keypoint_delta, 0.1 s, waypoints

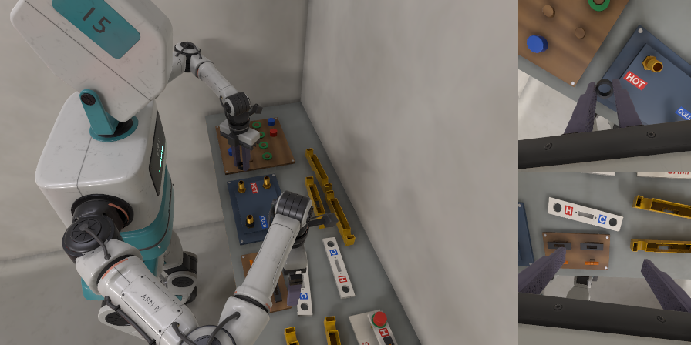R 58 824 434, 0 100 0, 10 0 -99, 128. L -74 915 899, 0 100 0, 81 0 -58, 27. Base. Camera 991, -1 73 68, 100 2 0

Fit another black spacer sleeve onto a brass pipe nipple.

R499500500501499501501499501 L499503475479500514523500483 B500500500
